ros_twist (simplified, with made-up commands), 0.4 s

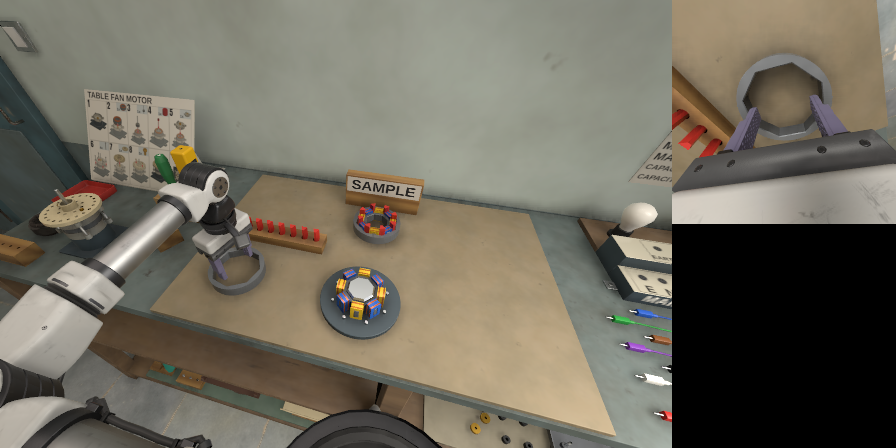R 595 350 51, 1 1 -100, -96 29 0, 69. Base. Head 14 43. Camera 251 20 552, 71 18 -68, 24 -97 0

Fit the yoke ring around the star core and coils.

twist: {linear: {x: 0.000, y: 0.001, z: -0.028}, angular: {x: 0.00, y: 0.00, z: 0.02}}
gripper: {position: 0.096}
cmd_vel: {linear: {x: 0.000, y: 0.000}, angular: {z: 0.000}}
head: {pan: 0.00, tilt: 0.00}
